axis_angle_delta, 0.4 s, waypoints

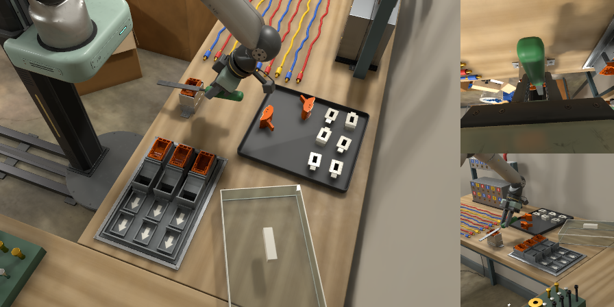R 495 -36 90, -55 0 -83, 0 -100 0, 26. Base. Camera 774 -690 814, -19 54 -82, 94 35 2

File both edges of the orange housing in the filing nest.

position: 2.1 0.5 0.4; rotation: 0.07 -1.00 -0.01 1.4; gripper: 2.0
